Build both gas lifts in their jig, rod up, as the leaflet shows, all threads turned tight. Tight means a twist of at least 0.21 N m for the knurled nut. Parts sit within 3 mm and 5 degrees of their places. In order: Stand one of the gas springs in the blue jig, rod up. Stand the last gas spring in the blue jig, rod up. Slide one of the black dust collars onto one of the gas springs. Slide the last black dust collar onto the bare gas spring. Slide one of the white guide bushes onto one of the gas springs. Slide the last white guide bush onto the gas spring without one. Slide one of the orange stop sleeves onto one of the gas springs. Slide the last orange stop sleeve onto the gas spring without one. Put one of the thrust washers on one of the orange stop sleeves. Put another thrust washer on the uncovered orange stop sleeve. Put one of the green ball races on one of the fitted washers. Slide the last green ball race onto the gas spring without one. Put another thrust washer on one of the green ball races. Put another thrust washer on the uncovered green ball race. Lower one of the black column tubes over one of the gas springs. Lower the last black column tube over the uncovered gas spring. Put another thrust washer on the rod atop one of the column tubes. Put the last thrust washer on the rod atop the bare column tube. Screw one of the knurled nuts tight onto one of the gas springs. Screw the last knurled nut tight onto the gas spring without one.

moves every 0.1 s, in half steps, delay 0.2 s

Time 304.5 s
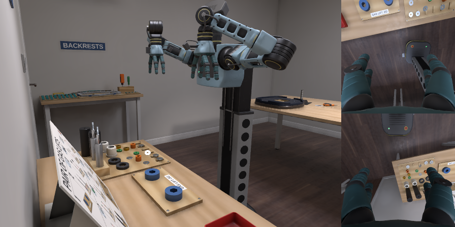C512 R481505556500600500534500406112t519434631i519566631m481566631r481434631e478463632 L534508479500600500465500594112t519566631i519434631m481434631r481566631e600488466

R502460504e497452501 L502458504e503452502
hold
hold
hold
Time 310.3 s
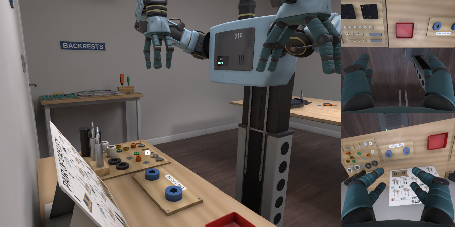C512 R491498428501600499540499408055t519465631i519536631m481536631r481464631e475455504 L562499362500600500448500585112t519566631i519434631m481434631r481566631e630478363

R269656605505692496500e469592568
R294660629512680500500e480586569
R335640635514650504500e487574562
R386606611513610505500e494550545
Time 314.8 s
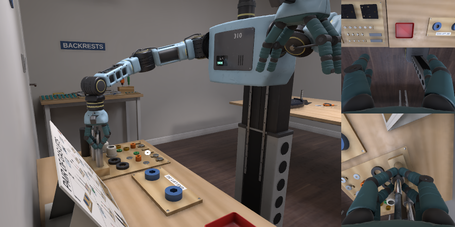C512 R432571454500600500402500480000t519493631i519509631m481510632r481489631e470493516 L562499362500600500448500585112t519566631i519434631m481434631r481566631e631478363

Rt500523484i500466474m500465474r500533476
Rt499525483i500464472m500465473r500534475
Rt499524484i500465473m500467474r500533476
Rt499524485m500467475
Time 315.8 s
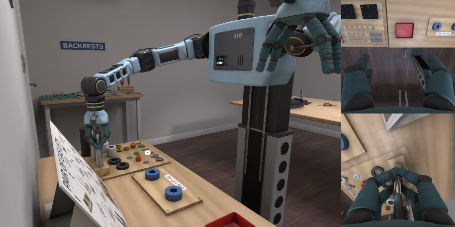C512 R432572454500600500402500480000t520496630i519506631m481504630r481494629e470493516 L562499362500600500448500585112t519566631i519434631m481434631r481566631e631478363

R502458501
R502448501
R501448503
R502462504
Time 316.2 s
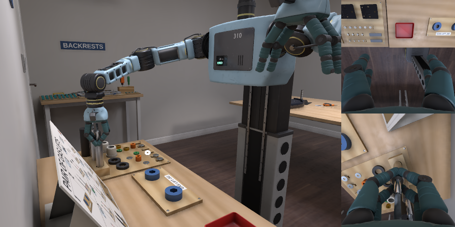C512 R432569453500600500402500479000t520496630i519506631m481504630r481494629e470492517 L562499362500600500448500585112t519566631i519434631m481434631r481566631e631478363

hold
hold
R502494501
hold
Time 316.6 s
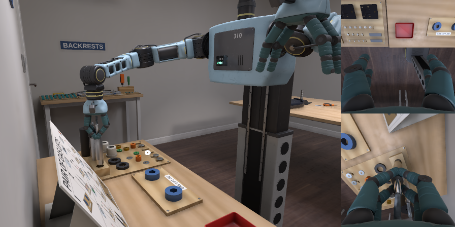C512 R432562454500600500402500480000t520496630i519506631m481504630r481494629e469489519 L562499363500600500448500585112t519566631i519434631m481434631r481566631e631478363

hold
R517494494
R540488484
R572484468500502500500
R598484456e499490490
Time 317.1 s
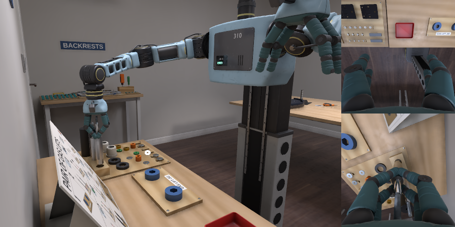C512 R432561453500600500402500480000t520496630i519506631m481504630r481494629e469489518 L562499362500600500448500585112t519566631i519434631m481434631r481566631e631478363

R618488446e501492479
R627492442502502501500e503492472
R630496442
R630496442
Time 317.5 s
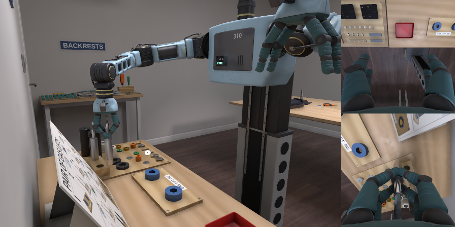C512 R443559448500600500402500480000t520496630i519506631m481504630r481494629e469488518 L562499363500600500448500585112t519566631i519434631m481434631r481566631e631478363

R630498442501502498500
R630498442
R630500442
R630500442500502500500e525506426
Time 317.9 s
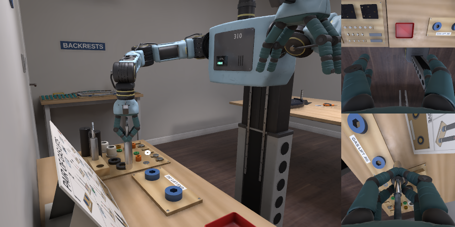C512 R466559437499600501402499481000t520496630i519506631m481504630r481494629e470488511 L562499362500600500448500585112t519566631i519434631m481434631r481566631e630478363

R630500442e531506421
R630500442500502500500e537506417
R611506445e539514426
R583512449e540514433
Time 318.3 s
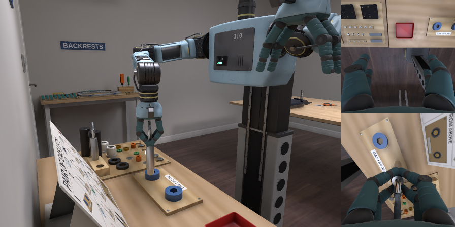C512 R486560427499600502402499482000t520496630i519506631m481504630r481494629e474489500 L562499362500600500448500585112t519566631i519434631m481434631r481566631e630478363

R549514464
R524508479
hold
hold
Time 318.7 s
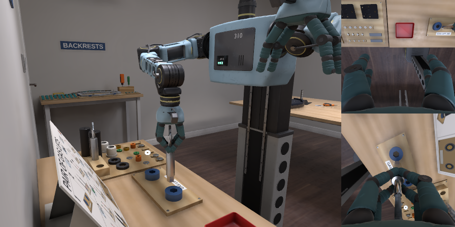C512 R501561418499600502401500483000t520496630i519506631m481504630r481494629e479491489 L562499362500600500448500585112t519566631i519434631m481434631r481566631e630478363

hold
hold
hold
hold
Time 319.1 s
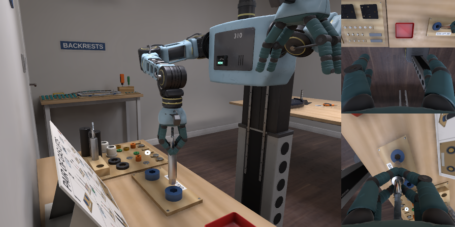C512 R502562417499600502401500483000t520496630i519506631m481504630r481494629e480492488 L562499362500600500448500585112t519566631i519434631m481434631r481566631e630478363

R500498504
R499498506
hold
hold
hold
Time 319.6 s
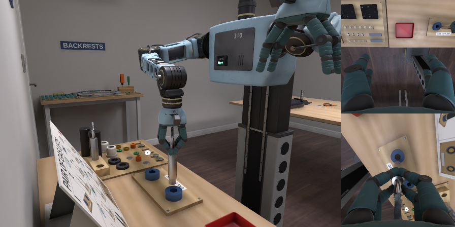C512 R502562417499600502401500483000t520496630i519506631m481504630r481494629e480492488 L562499362500600500448500585112t519566631i519434631m481434631r481566631e630478363

R503498490498486499500
R505502480498474499500
R508504475496462500500
R507506476494460499500
R505510484496470500500
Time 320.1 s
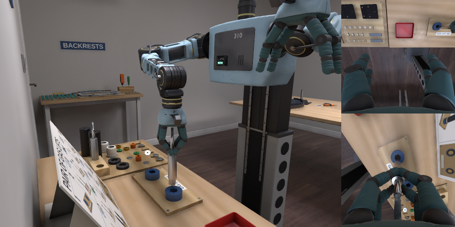C512 R502562417500600502402500480000t520496630i519506631m481504630r481494629e481492487 L562499362500600500448500585112t519566631i519434631m481434631r481566631e630478363

R502514492
R502518501
R501518503
hold
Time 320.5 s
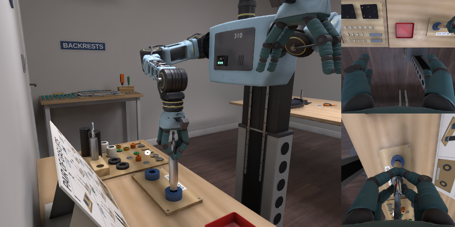C512 R503564412500600500408500462000t520496630i519506631m481504630r481494629e483493485 L562499362500600500448500585112t519566631i519434631m481434631r481566631e630478363

R501506503
hold
hold
hold
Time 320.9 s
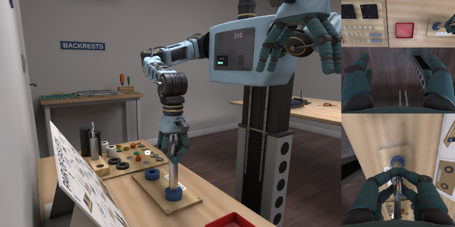C512 R503567412500600499408500460000t520496630i519506631m481504630r481494629e483495485 L562499362500600500448500585112t519566631i519434631m481434631r481566631e630478363

R501502503
R501510503
R501514503
R501516503
hold
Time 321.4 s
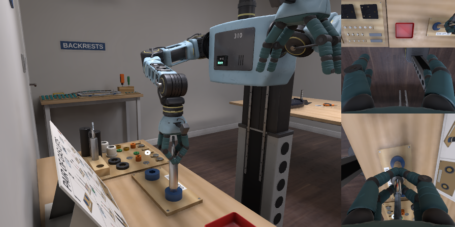C512 R503568412500600499408500460000t520496630i519506631m481504630r481494629e483495485 L562499362500600500448500585112t519566631i519434631m481434631r481566631e630478363

hold
hold
R502498504
hold
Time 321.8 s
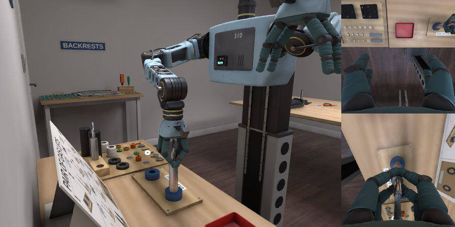C512 R503570412500600499408500460000t520496630i519506631m481504630r481494629e484496485 L562499362500600500448500585112t519566631i519434631m481434631r481566631e630478363

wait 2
R501498503t499523485i500465474r500532477
Rt499511492i500478485m500480486r500520487
Rt499487500i500506498m500508499r500493499
Rt499471502i500527501m500529502r500473502
Rt499470502i500531501m500531502r500470502
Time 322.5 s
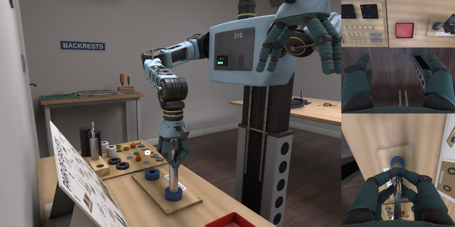C512 R503571412500600499408500460000t520496630i519506631m481504630r481494629e484496485 L562499362500600500448500585112t519566631i519434631m481434631r481566631e630478363

Rt499477501i500528501m500527501r500472501
Rt500491500i500513500m500513500r500488500
Rt500498500i500504500m500505500
R501496503m500501500r500501500
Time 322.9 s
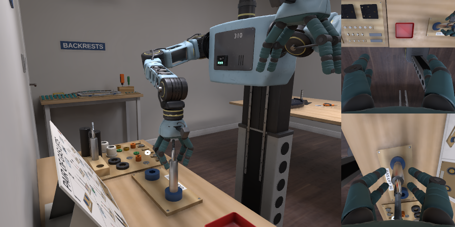C512 R503570412500600499408500460050t519466631i519532631m481531631r481467631e484496485 L562499362500600500448500585112t519566631i519434631m481434631r481566631e630478363

R501472503
R498444503e488470505
R492408509e478450513
R481384517e472440520
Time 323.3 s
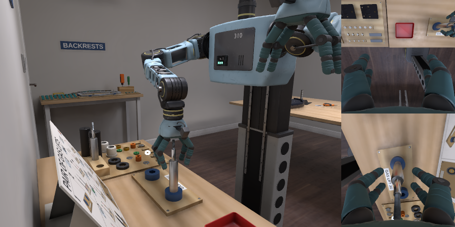C512 R503570412500600499408500460056t519464631i519536631m481536631r481464631e484496485 L562499362500600500448500585112t519566631i519434631m481434631r481566631e630478363

R456384535e463442539
R432400553e457454561
R408432569e455468576
R390462579e457478588
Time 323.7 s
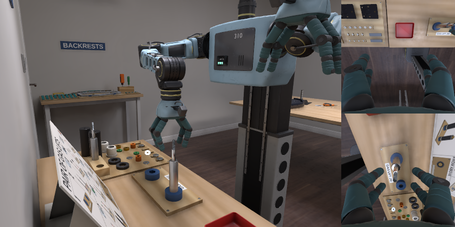C512 R500554414500600499408499460056t519464631i519536631m481536631r481464631e479488488 L562499362500600500448500585112t519566631i519434631m481434631r481566631e630478363

R382484586e462486592
R378492588500502500500
R380494589502502501500
R380496589
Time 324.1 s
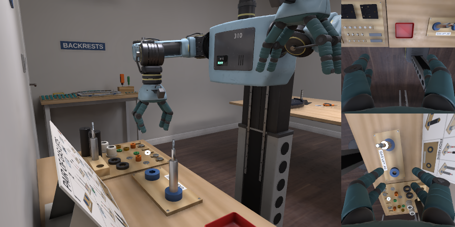C512 R484546425500600499408500460056t519464631i519536631m481536631r481464631e472483502 L562499363500600500448500585112t519566631i519434631m481434631r481566631e630478363

R383496589502502501500
R380496589
R380496589e494492561
R380496589502502501500e497488556
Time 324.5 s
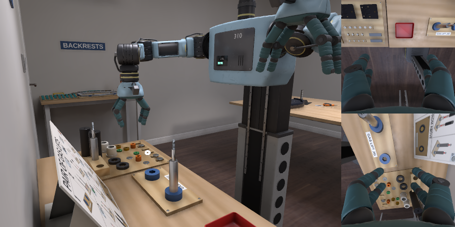C512 R465545439500600499408500461056t519464631i519536631m481536631r481464631e469483516 L562499362500600500448500585112t519566631i519434631m481434631r481566631e630478363

R380496589
R381496588502502501500
R381496588
R385500585502502501500
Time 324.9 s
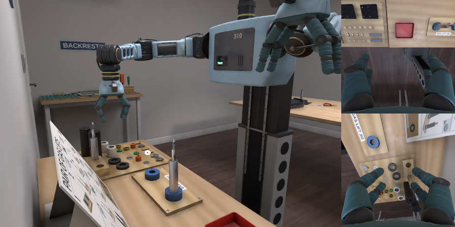C512 R446544453500600499408500462056t519464631i519536631m481536631r481464631e468481526 L562499363500600500448500585112t519566631i519434631m481434631r481566631e630478363

R404510571
R429518553
R458518531
R481512517
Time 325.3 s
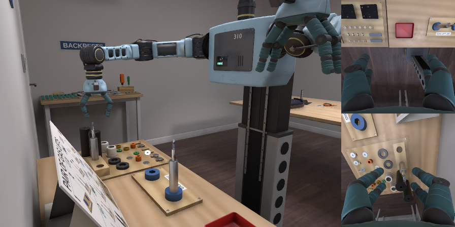C512 R427545466501600500407501463056t519464631i519536631m481536631r481464631e468482530 L562499363500600500448500585112t519566631i519434631m481434631r481566631e630478363

hold
hold
hold
hold
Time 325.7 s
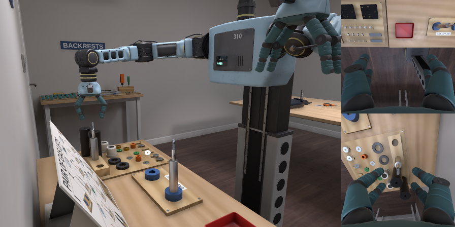C512 R422547470500600500407500463056t519464631i519536631m481536631r481464631e468483530 L562499363500600500448500585112t519566631i519434631m481434631r481566631e630478363

hold
R502498501
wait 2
R503530502t500505500i500495500m500495500r500505500
R503560502
R503592502t500505500i500495500m500495500r500505500e503532483
R502604501t500505500i500495500m500495500r500505500
